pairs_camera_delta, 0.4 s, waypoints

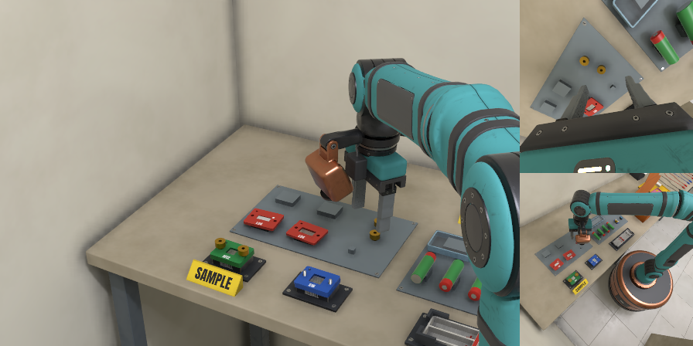R 181 64 1318, 0 86 50, 42 46 -79, 67. Camera 806, -4 -86 -51

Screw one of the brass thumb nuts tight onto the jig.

position x=+11 y=+15 z=+24 rotation rx=+0.6 ry=-14.4 rz=-11.5
